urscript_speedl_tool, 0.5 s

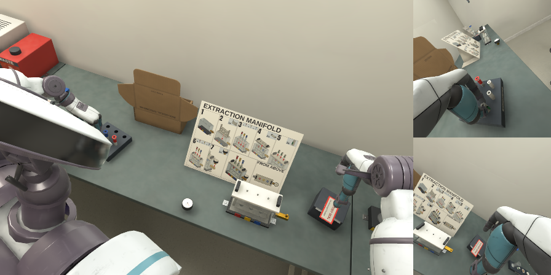R 439 646 414, 0 100 0, 34 0 94, 59, tips 22 3 153, 21 113 155, 9 54 93. L -382 995 827, 5 100 -1, -100 5 9, 0, tips 21 -45 152, 26 -72 154, 9 -56 78. Camera 1063, 8 76 65, 99 -11 0

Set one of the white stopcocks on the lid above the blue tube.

speedl(in_tool([0.000, 0.000, 0.000, 0.00, 0.00, 0.00]), a=5) # right
rq_move(128) # right
set_thumb([0.000, 0.000, 0.000]) # right
set_index([0.000, 0.000, 0.000]) # right
set_middle([0.000, 0.000, 0.000]) # right
speedl(in_tool([0.001, -0.004, 0.001, 0.01, 0.01, 0.01]), a=5) # left
rq_move(254) # left
set_thumb([0.003, 0.001, 0.000]) # left
set_index([0.000, 0.000, 0.000]) # left
set_middle([0.000, 0.000, 0.000]) # left
